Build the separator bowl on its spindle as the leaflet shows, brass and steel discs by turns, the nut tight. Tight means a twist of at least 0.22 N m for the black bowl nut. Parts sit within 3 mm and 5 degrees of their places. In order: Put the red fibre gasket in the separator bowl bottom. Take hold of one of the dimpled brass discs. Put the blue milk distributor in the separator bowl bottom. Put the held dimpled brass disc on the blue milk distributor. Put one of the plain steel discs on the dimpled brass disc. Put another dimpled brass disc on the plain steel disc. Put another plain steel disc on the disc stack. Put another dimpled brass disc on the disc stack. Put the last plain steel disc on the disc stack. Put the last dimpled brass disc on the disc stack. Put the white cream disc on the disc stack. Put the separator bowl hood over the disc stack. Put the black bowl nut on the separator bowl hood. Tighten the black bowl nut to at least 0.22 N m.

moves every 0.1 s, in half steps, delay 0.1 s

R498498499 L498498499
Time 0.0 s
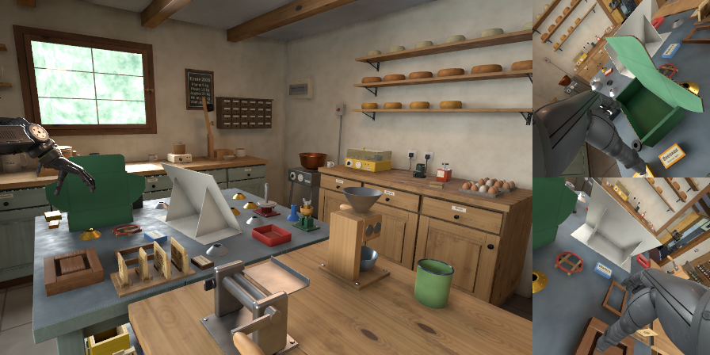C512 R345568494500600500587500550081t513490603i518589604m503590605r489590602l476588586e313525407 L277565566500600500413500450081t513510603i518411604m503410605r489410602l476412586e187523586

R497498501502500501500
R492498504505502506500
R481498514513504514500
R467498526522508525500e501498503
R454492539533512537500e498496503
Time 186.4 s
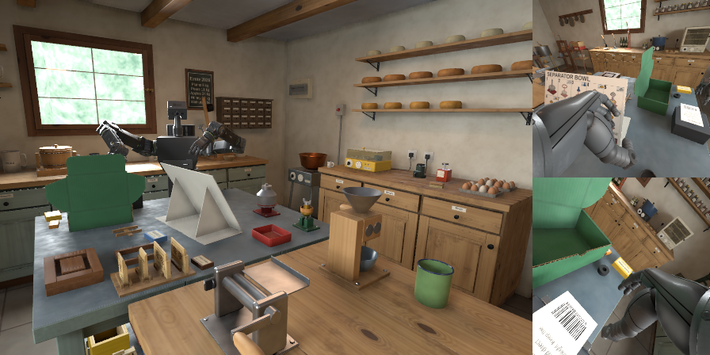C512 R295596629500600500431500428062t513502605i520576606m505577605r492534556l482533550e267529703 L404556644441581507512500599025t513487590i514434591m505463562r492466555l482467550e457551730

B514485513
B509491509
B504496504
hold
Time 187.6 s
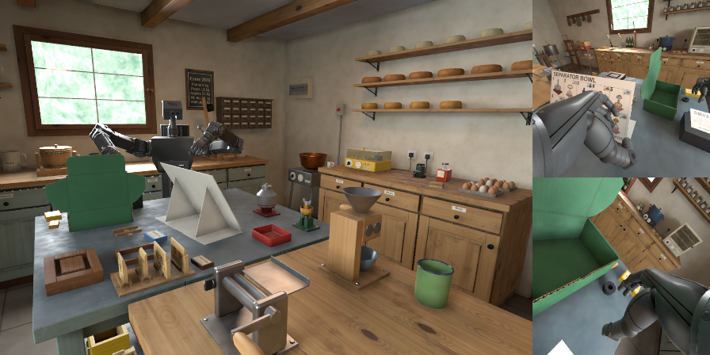C512 R292601610500600500435500424056t513505605i520574606m505573605r492534556l482533550e265536689 L405556639441581504507500600025t513487590i514434591m505463562r492466555l482467550e453551727

R456538451t501515499i500494500m500493499r500500498l500500499e509558480
R463534455t500501500i500501500m500499500r500499500l500500501e516554480
R467530460i500499500m500501500
R470528462r500500501l500500501
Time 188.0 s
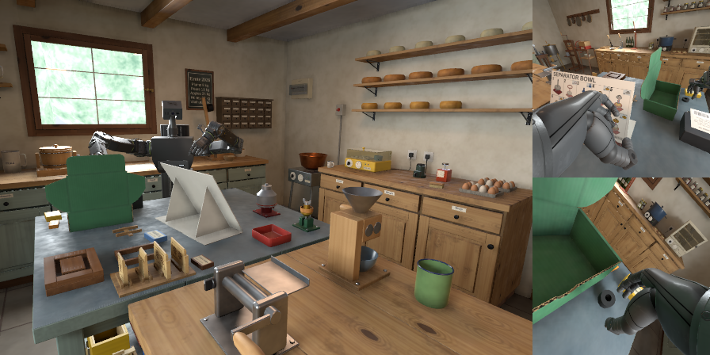C512 R284608601500600500435500424042t513514604i520570606m505568605r492534555l482533549e266546685 L405556639441581504507500600025t513487590i514434591m505463562r492466555l482467550e453551727

R472526466
R479518478
Rt500499500
R496500499
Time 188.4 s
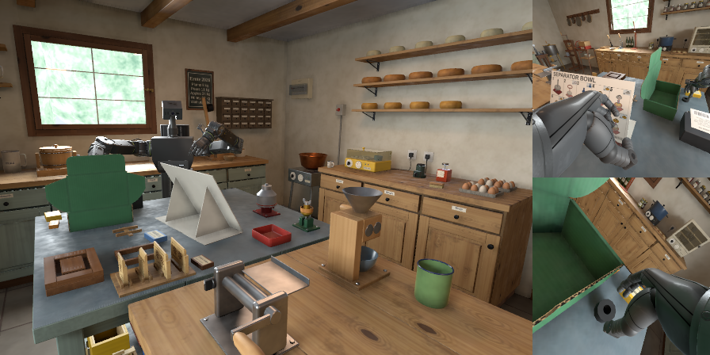C512 R280613595500600500435500424050t513508605i520571606m505571605r492534556l482533550e269552683 L405556639441581504507500600025t513487590i514434591m505463562r492466555l482467550e453551727

hold
R501498503500500500500
hold
hold
R501526503
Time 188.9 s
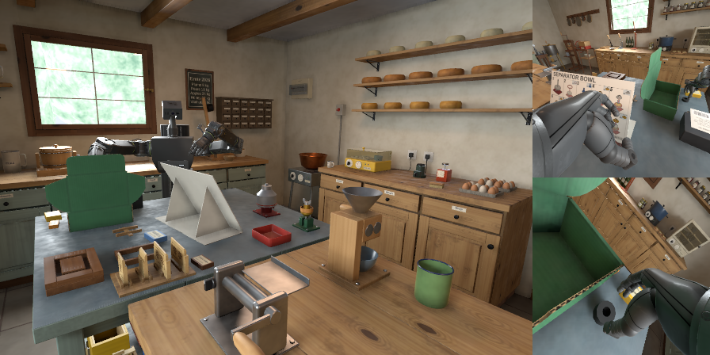C512 R279613594500600500435500424051t513508605i520571606m505571605r492534556l482533550e270553683 L405556639441581504507500600025t513487590i514434591m505463562r492466555l482467550e453551727

R502550504
R502558504
R502544504
R501524503
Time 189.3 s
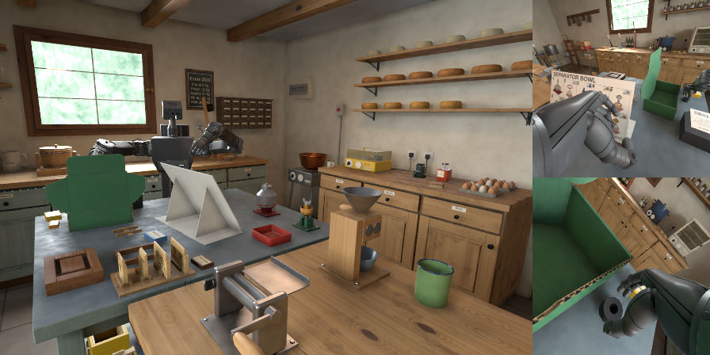C512 R279619594500600500435500424051t513508605i520571606m505571605r492534556l482533550e270556682 L405556639441581504507500600025t513487590i514434591m505463562r492466555l482467550e453551727

hold
hold
hold
Rt500502500i500499500m500497500
Rt500505500i500496500m500495500
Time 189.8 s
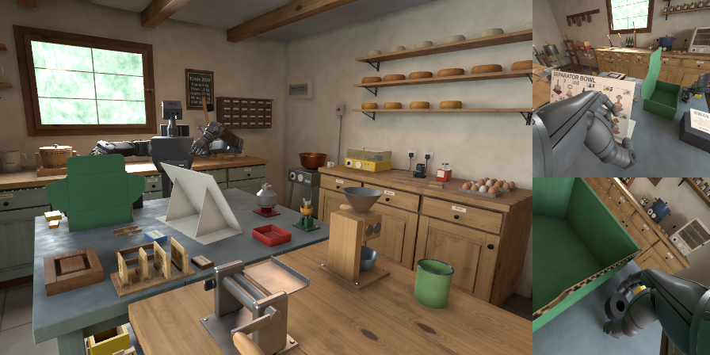C512 R280623594500600500435500424051t513508605i520571606m505571605r492534556l482533550e271558682 L405556639441581504507500600025t513487590i514434591m505463562r492466555l482467550e453551727

hold
Rt500504500i500496500m500495500
Rt500504500i500495500m500495500
Rt500504500i500495500m500495500
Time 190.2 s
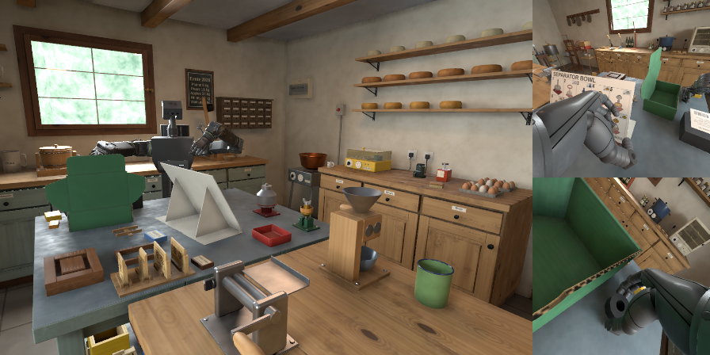C512 R280623594500600500435500424042t513512605i520567606m505566605r492534556l482533550e271558682 L405556639441581504507500600025t513487590i514434591m505463562r492466555l482467550e453551727

Rt500504500i500494500m500495500
Rt500499500i500494500m501500500
Ri500496500m500501500
Rt501512498i500495499m500495499r500500499l501500499
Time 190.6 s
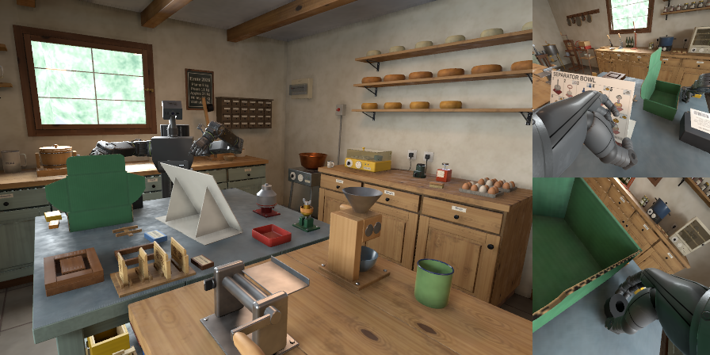C512 R280623594500600500435500424037t513513605i520561606m505562606r492534556l482533550e271558682 L405556639441581504507500600025t513487590i514434591m505463562r492466555l482467550e453551727

Rt502525494i499491497m499489496r500500497l501500498
Rt501521496i499493498m500491498
R499496504500498500500t501520495i499490497m500491497l501500498
R501478506500496500500t501521495m500490497r500500498l500500498
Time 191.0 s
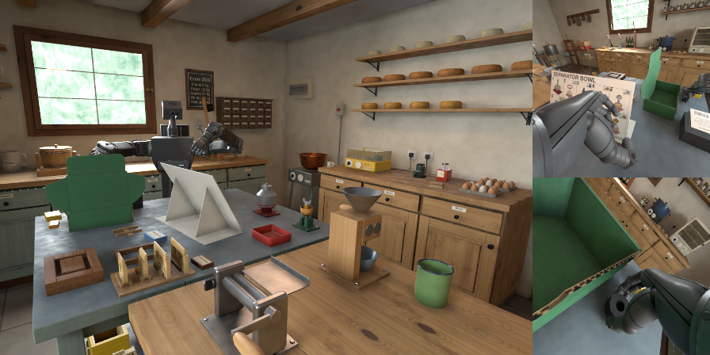C512 R280623594500600500435500424033t513515604i520561605m505561605r492534553l483533549e271558682 L405556639441581504507500600025t513487590i514434591m505463562r492466555l482467550e453551727

R502458508500492500500r500500498
R506446516500488500500r500500498l500500498
R509444523500486500500t502521495i498490498r500500498l500500498
R513448531500484500500t502522494i498489497r500500498
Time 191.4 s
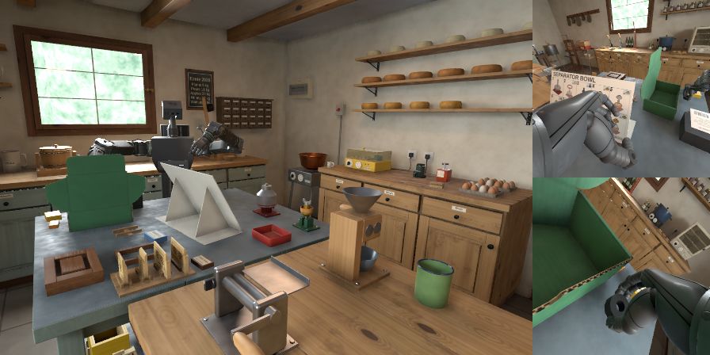C512 R280617595500600500439500421033t513515604i521560605m505561605r492533551l482533546e268555683 L405556639441581504507500600025t513487590i514434591m505463562r492466555l482467550e453551727

R517450536500484500500t502525493i498487497m500488496r500500498l500501498
R523448548501480498500t503528491i498486496m500487495r500501498
R527444560501476498500t503529491i498485496m500486495
R533438572501472498500l500501499
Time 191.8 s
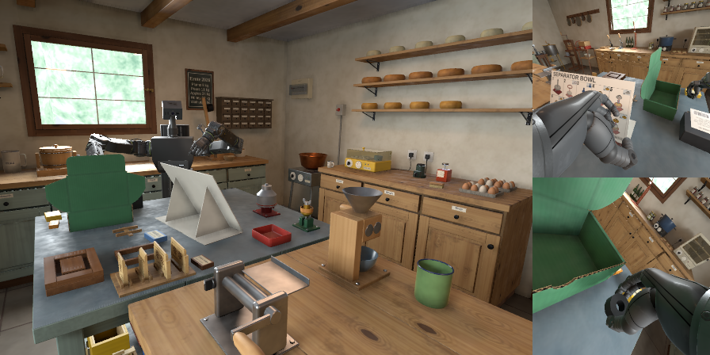C512 R284608602500600500448500414032t513516604i520561605m505561605r492534549l482534544e260548687 L405556639441581504507500600025t513487590i514434591m505463562r492466555l482467550e453551727

R536432581501468498500r499501499e447460541
R539428588503466499500e451460544
R542426590503466499500e455464544
R544426591503466499500e459472542
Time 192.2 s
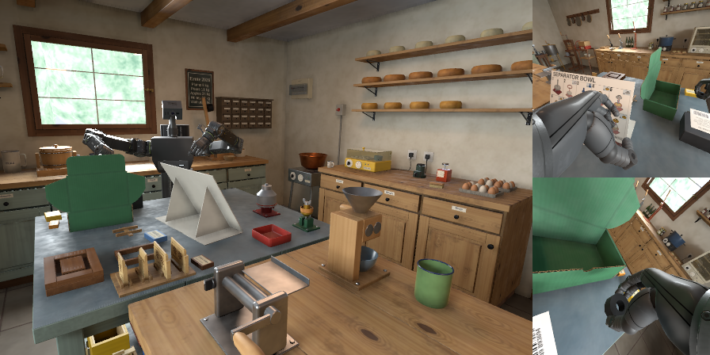C512 R289598614500600499463499407032t513516604i521560605m505561605r491535548l482535543e250541695 L405556639441581504507500600025t513487590i514434591m505463562r492466555l482467550e453551727

R544426591502464501500e462476542
R541426592502464501500e466480539
R544426591503464499500e472480537
R549426585503464499500e482478529
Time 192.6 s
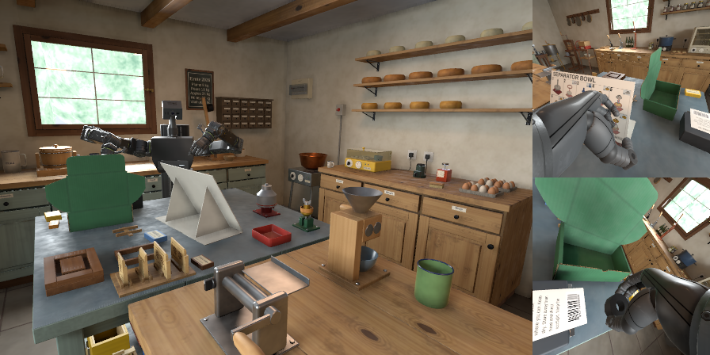C512 R298583631499600499486499401032t513516604i521560605m505561605r491535548l482535543e243536703 L405556639441581504507500600025t513487590i514434591m505463562r492466555l482467550e453551727

R557428576503464499500e495476518
R568432557503464499500e515470503
R581438531503464499500
R591454495501464498500
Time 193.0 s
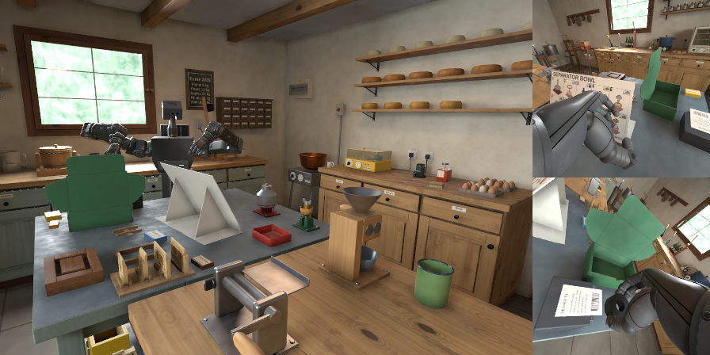C512 R308571643500600500508500400032t513516604i521560605m505561605r491535548l482535543e241532707 L405556639441581504507500600025t513487590i514434591m505463562r492466555l482467550e453551727

R598474463501466498500t501525493i498487497m500488496r500501499l500500499
R594496441500466500500t502527491i497486496m500487495
R589516430500466500500t502529491i497485496m500486495
R575542433498464499500e568520447
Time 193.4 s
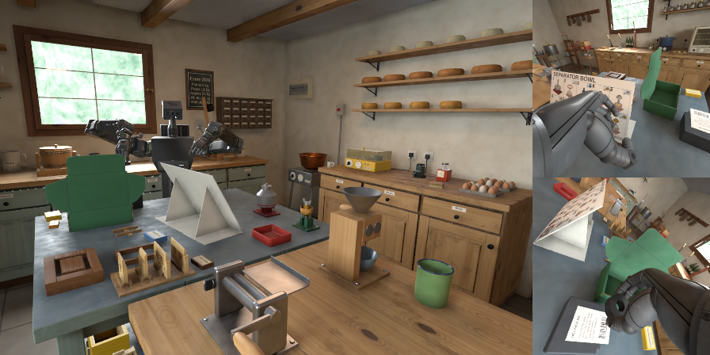C512 R323567638499600501526501404032t513516604i520561605m505561605r491536547l482535543e252528700 L405556639441581504507500600025t513487590i514434591m505463562r492466555l482467550e453551727

R563566444499466497500
R542588461498466496500
R526596477497468498500
R510572490497478498500
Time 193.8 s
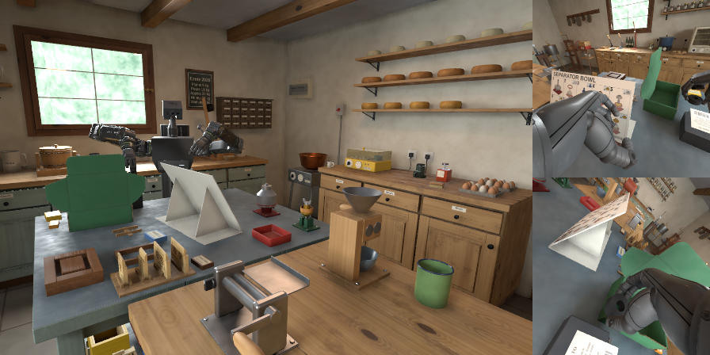C512 R335579627500600501548501413032t513516604i519561605m504561605r491536547l482535542e262533691 L405556639441581504507500600025t513487590i514434591m505463562r492466555l482467550e453551727

R501538498
R499512502t501525493i499486497m501488496
Rt500520495i499489498m501490497
hold
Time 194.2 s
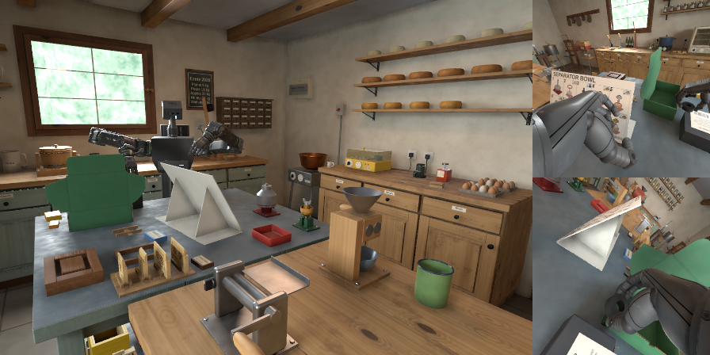C512 R336586626500600500555500416033t513516604i520561605m505561605r491536547l482535542e262538689 L405556639441581504507500600025t513487590i514434591m505463562r492466555l482467550e453551727

hold
Rm500490497 B498503498
B494507495
B489512492
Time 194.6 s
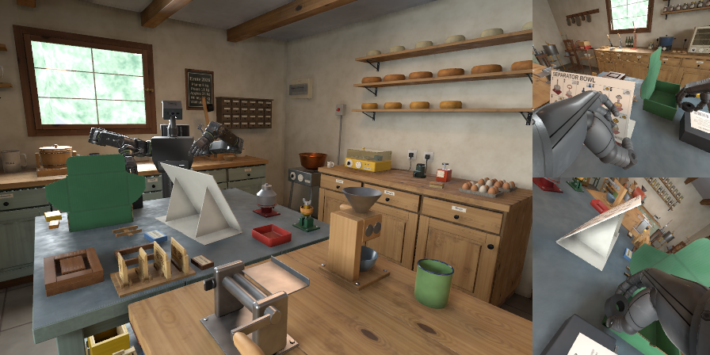C512 R336586626500600500554500416033t512516604i520561605m505561605r491536547l482535542e262538690 L405556639441581504507500600025t513487590i514434591m505463562r492466555l482467550e454551727

B485517488
B481522485
B478527482
B474532478
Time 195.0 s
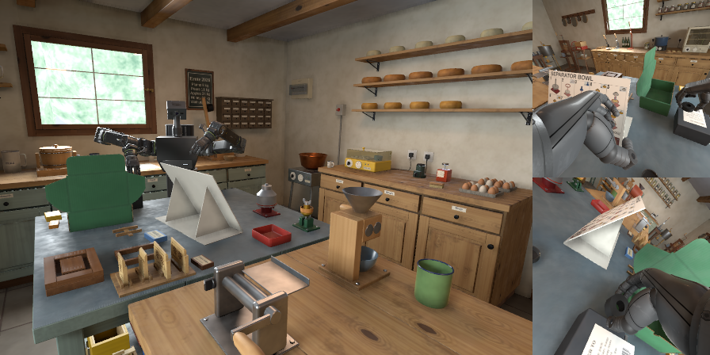C512 R336586635501600500551500414033t512516604i520561605m505561605r491536547l482535542e264538700 L406556645441581506511500599025t513487590i514434591m505463562r492466555l482467550e458551731

B470536475
B467540473
B465543471
B462547468
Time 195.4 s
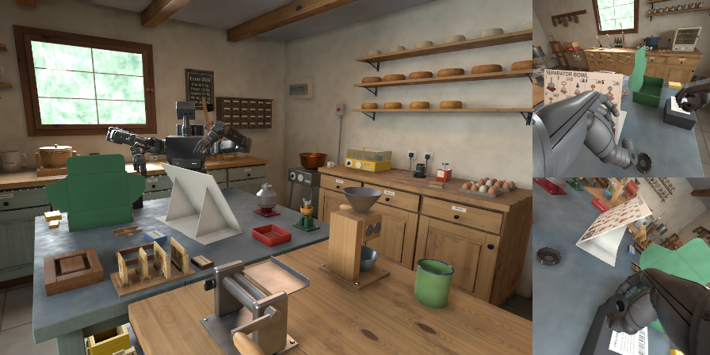C512 R339586652501600500544500410033t512516604i520561605m505561605r491536547l482535542e271538721 L409556657442581511519500598025t513487590i514434591m505463562r492466555l482467550e466551737

B460549466
B458552465
B456554464
B455555463
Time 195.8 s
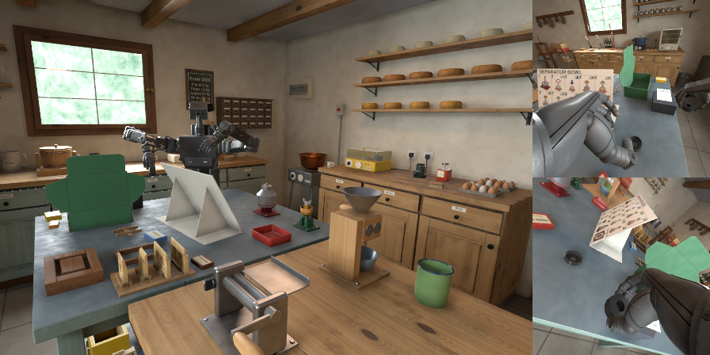C512 R343586674501600500534500406033t512516604i520561605m505561605r491536547l482535542e283538749 L414556671443581517529500596025t513487590i514434591m505463562r492466555l482467550e479551746

Rt502521495 B455556462
B455557462
B454557462
B455556462
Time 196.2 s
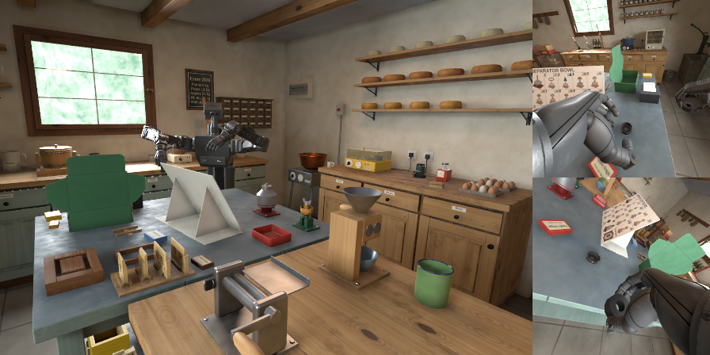C512 R352586698500600500523500403033t512516604i520561605m505561605r491536547l482535542e300538779 L421556688446581523539500592025t513487590i514434591m505463562r492466555l482467550e494551754

B456555462
B457553464
B458551465
B460549467
